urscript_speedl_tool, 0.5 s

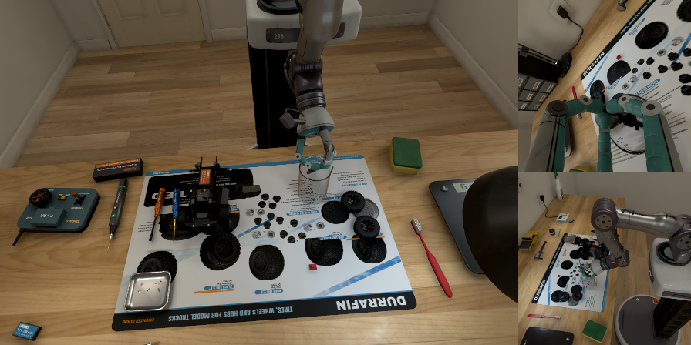R 101 490 384, 11 53 -84, -26 83 49, 5, tips 0 -9 110, 8 5 110, -8 4 110. Camera 610, -5 79 61, 100 6 0

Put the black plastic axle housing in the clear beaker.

speedl(in_tool([0.000, -0.001, -0.001, 0.00, 0.00, 0.00]), a=5)
rq_move(230)
set_thumb([0.000, -0.012, 0.004])
set_index([0.023, 0.008, 0.011])
set_middle([-0.023, 0.008, 0.011])
